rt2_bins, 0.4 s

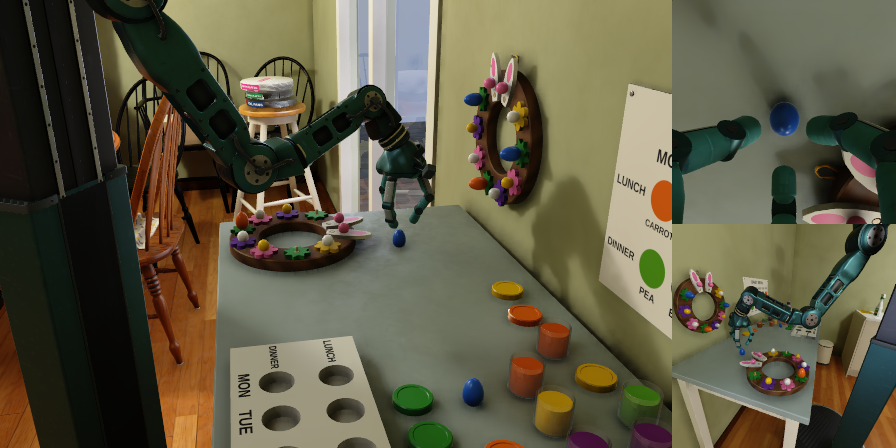R 394 367 65, -1 0 -100, -93 -36 1, 37, tips 0 -27 152, 23 13 152, -23 13 152. Base. Camera 713 -779 521, -35 86 -37, 93 36 -2

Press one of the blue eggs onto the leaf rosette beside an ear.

0 128 128 123 128 128 128 190 128 128 128 128 128 128 128 128 128 128 128 128
